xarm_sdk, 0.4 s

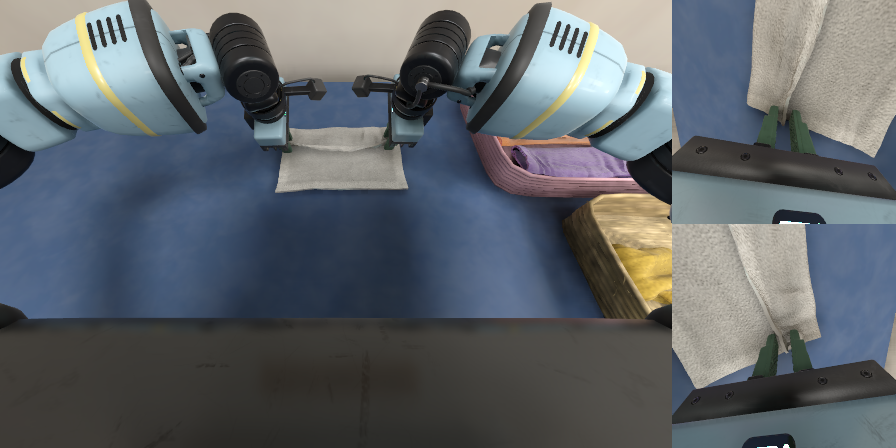R 618 -118 31, 37 4 -93, 93 0 37, 18. L 609 109 31, 36 -3 -93, -93 -1 -36, 17. Base. Head 0 61. Camera 214 0 374, 48 0 -87, 0 -100 0
right.set_servo_cartesian([618.5, -118.2, 31.0, 158.3, -2.1, 90.7])
right.set_gripper_position(142)
left.set_servo_cartesian([608.8, 108.8, 30.8, -158.6, -2.0, -90.1])
left.set_gripper_position(135)
base.move(0.0, 0.0, 0.0)
head.move(0.0, 61.1)

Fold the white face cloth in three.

right.set_servo_cartesian([602.1, -118.4, 27.4, 169.1, -1.4, 90.3])
left.set_servo_cartesian([592.7, 108.1, 27.2, -169.3, -1.1, -89.8])
left.set_gripper_position(147)
base.move(-0.1, 0.0, 0.0)
